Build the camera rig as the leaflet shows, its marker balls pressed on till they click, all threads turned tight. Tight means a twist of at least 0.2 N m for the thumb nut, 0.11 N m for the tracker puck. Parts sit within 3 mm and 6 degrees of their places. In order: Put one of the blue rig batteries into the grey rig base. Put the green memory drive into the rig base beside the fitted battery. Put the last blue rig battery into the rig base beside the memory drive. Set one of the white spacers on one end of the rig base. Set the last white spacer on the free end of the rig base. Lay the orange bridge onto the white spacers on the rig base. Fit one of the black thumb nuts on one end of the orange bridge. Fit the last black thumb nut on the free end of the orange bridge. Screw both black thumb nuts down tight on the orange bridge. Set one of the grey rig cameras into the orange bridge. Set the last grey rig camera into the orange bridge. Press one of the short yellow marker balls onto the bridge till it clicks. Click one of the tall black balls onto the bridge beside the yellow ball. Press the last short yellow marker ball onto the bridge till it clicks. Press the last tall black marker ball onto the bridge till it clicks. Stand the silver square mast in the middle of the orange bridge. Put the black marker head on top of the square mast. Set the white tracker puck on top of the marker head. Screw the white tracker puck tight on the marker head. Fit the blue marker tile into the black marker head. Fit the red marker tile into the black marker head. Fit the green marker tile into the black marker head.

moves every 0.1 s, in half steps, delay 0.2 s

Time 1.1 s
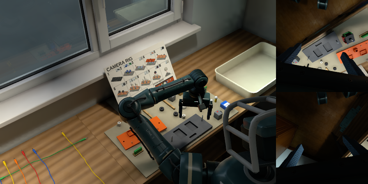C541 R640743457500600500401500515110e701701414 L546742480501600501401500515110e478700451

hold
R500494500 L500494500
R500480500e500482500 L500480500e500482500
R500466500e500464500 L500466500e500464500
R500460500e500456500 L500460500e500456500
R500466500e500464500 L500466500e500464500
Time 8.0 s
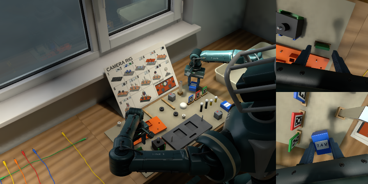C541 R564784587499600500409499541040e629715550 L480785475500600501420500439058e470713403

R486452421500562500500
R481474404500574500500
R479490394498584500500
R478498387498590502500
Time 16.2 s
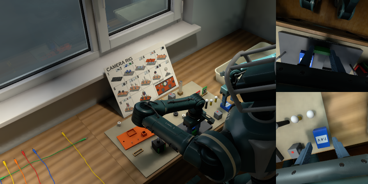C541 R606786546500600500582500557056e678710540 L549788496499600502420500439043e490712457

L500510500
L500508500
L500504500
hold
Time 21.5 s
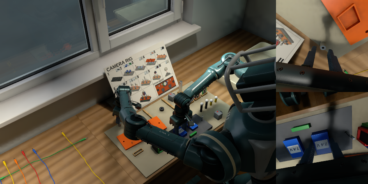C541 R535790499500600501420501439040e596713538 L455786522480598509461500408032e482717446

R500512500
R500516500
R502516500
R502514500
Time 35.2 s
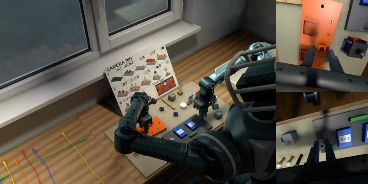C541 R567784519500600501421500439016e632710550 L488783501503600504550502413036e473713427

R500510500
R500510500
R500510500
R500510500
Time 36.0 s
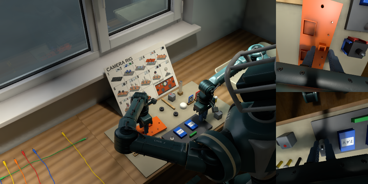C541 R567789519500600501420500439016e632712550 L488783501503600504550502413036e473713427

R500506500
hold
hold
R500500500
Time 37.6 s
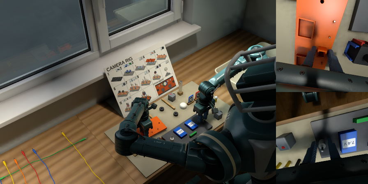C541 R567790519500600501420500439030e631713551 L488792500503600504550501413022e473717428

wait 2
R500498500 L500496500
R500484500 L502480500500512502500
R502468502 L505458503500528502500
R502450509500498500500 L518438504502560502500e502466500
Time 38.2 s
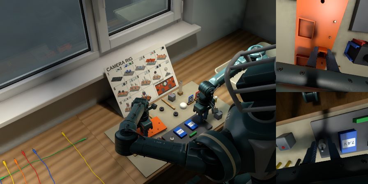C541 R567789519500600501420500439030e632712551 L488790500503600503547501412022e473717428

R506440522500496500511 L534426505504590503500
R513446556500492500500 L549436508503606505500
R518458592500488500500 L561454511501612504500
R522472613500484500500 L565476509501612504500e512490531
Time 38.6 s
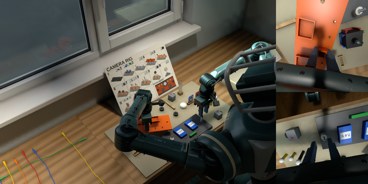C541 R568777525499600501423500437039e638707550 L495777502502600503489503401022e474711429

R524478619500482500500 L565486509502612502500e514492533
R526480622500480498500 L565492509502614502500e515498536
R524482619500480498500 L565496509502614502500e517496536
R522488611500484500500 L567496510502612502500
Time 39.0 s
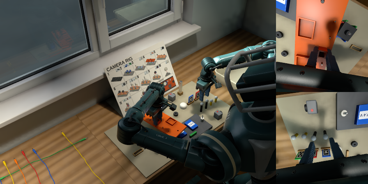C541 R573772550500600500431500427041e648707550 L509773504501600502417502444022e477709436

R521496596502488500500 L569494510500612502500
R513510564502492500500 L573494511500612500500
R506518530 L575496511500610500500e529500547
R502514509 L580502510500602500500e535496550
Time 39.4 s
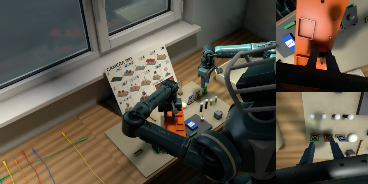C541 R577771570499600500439499421041e649708550 L524772506500600501403500525022e482710445

L577506512500588500500
L554516507500556500500
L524522503500526500500
L506516501
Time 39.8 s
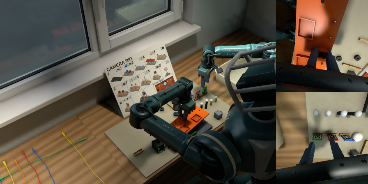C541 R577773572499600500439500421041e649709550 L539774509499600501436499577022e489710455

L502506500500502500500
R500500500
hold
hold
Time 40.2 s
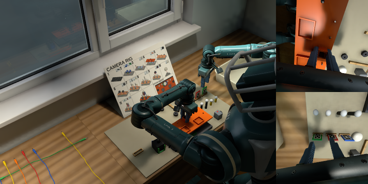C541 R577772572499600500439500421041e649709550 L540777509499600501440499580022e489712456

L498502500
L496508499
L496510497
L498510500
L500510500
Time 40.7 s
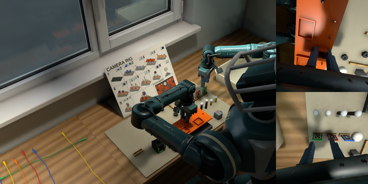C541 R577772572499600500439500421041e649709550 L539778509499600501439499580022e489712455

L502510500
L502508498
L500508500
L500510500
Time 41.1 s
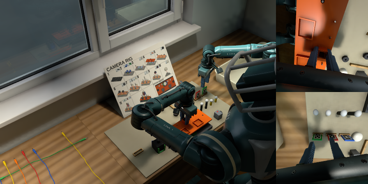C541 R577772572499600500439500421041e649709550 L540780509499600501439499580022e489714456

L500510500
L500510500
L500508500
L500504500
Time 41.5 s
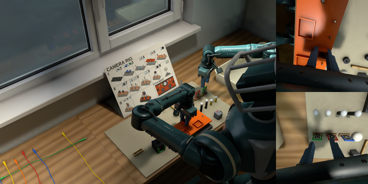C541 R577772572499600500439500421041e649709550 L539783509499600501439499580022e489715456

hold
L500500498
hold
L500502500500500500512
hold
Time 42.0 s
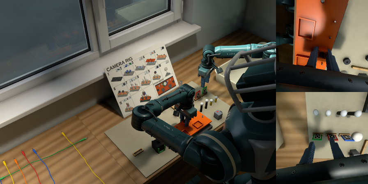C541 R577772572499600500439500421041e649709550 L539784509499600501439499580022e489715456

hold
hold
L500498500
L500484500
L500466500
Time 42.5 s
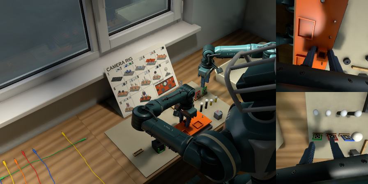C541 R577772572499600500439500421041e649709550 L539784509499600501439499580034e489716456

L499450506500496500500
L497444516500488500500e504466501
L488462547500462500500
L479488579500434500506
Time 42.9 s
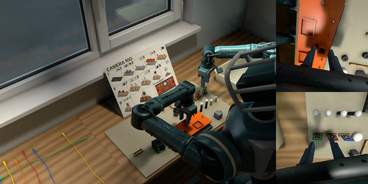C541 R577772572499600500439500421041e649709550 L539776510499600501437499578034e489711456

L476514597500414500500
L476532597500406500500
L479552579500410500500e548528543
L486566558502424500500
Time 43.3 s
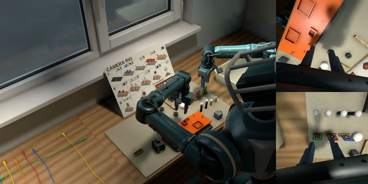C541 R577772572499600500439500421041e649709550 L535774526499600500407499537040e498713465

L491562535502450500500
L495550513502472500500
L500528502
hold
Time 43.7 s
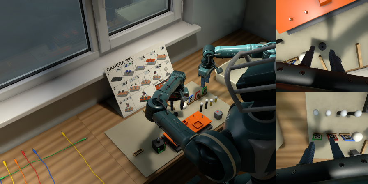C541 R577772572499600500439500421041e649709550 L532786537499600500401499490040e504720469

L500500500500500500500
hold
L500502500
L500512502
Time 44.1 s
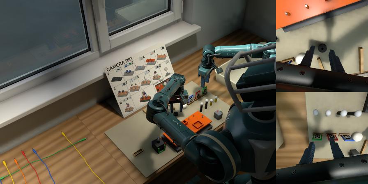C541 R577772572499600500439500421041e649709550 L532789537499600501401499487040e504720469

L498524502
L498530500
L500528500500500500473
L500516500
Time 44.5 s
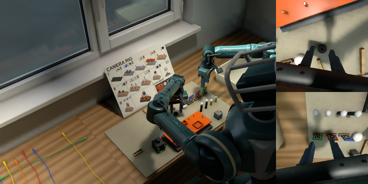C541 R577772572499600500439500421041e649709550 L531793537499600500401499487040e505723470

L500506500
hold
L500498500
L500484500500494500500
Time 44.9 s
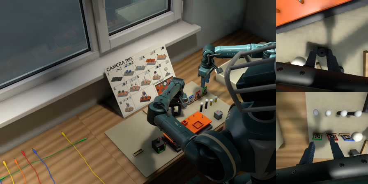C541 R577772572499600500439500421041e649709550 L531795537499600501401499487026e505724470

L498466498500486500500
L495446483500468500500e480462490
L493432466500448500500e464448474
L487436442500428500500e449452459
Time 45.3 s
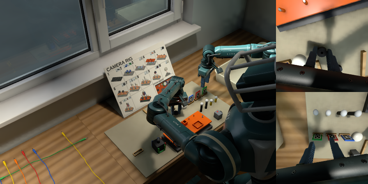C541 R577772572499600500439500421041e649709550 L531790537499600501402499479026e503720468

L484450421500412500500e440458445
L481470406498402500500e438470436
L478482397498394500500e439474428
L479488394498392500500e442478423
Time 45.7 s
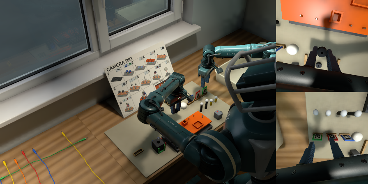C541 R577773572499600500439500421041e649709550 L529778523499600502429500430026e491711457

L478492389498394498500e448482418
L477496393500406500500e452486415
L479502402498424500500e461494421
L486512432498452500500e476500446
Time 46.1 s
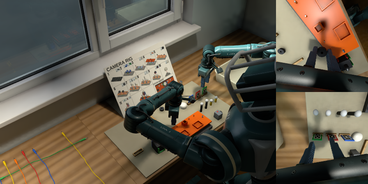C541 R577772572499600500439500421041e649709550 L524775500499600501499501400026e479706439

L493520466498476500500
L499516487
hold
L500502500
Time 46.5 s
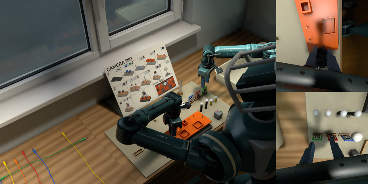C541 R577772572499600500439500421041e649709550 L522778488499600501530501404026e476707432

hold
hold
L500504500
L500508500
L500510502
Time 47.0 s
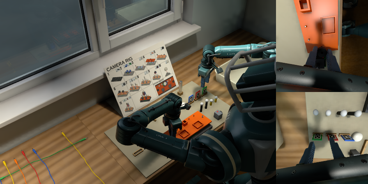C541 R577772572499600500439500421041e649709550 L522778488499600500529501404026e476707432

L500510502
L500510500
L500510500
L500510500
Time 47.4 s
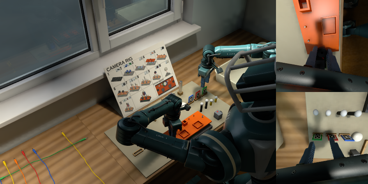C541 R577772572499600500439500421041e649709550 L522781488499600500529501404026e476708433

L500510500
L500508500
L500500500
hold
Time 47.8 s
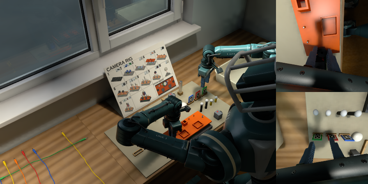C541 R577772572499600500439500421041e649709550 L522782488499600501529501404026e476709433

hold
hold
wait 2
L500500500500500500513
hold
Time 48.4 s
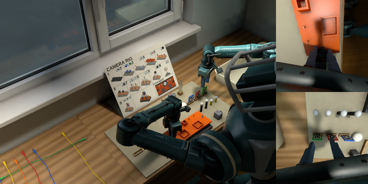C541 R577772572499600500439500421041e649709550 L522782488499600500529501404026e476709433

hold
hold
R496500499 L500498500
R483504494 L500486500
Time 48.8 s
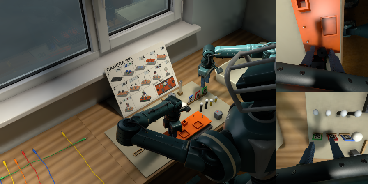C541 R577772572499600500439500421041e649709550 L522782488499600500529501404039e476709433

R464508486 L496472497
R436512474 L486454489
R409516465 L473446480
R396520460 L464460474
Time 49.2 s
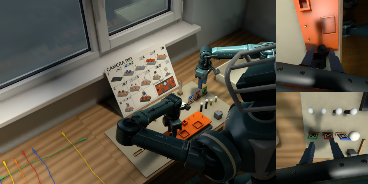C541 R569774569499600500439500421041e642710551 L521776487499600501529501404039e475707430

R389522456 L463480472
R389522456 L475502481
R389520456 L489514492
R390520459e388514460
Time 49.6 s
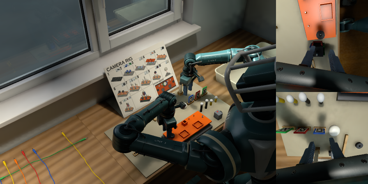C541 R545778559500600500439500421041e619713548 L514771481499600501529501404039e473705421

R390522457 L500506500
R400526461
R417530468
R447530481
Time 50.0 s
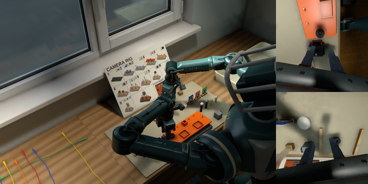C541 R522783550500600500439500421041e596717538 L514773481499600500529501404039e472706421

R473526490
R492514500
hold
hold
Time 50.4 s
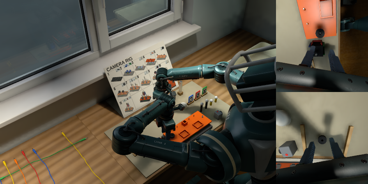C541 R515788547499600500439500421041e587722531 L514773481499600500529501404039e472706421

R500502500
R500512502
R500526502
R500530500
R500526498500500500473
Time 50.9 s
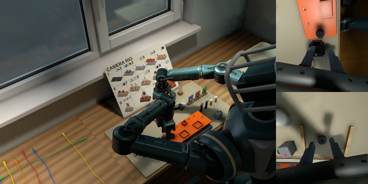C541 R514790548499600500439500421041e587723531 L514773481499600500529501404039e472706421

R500516500
hold
hold
R500498500500498500500
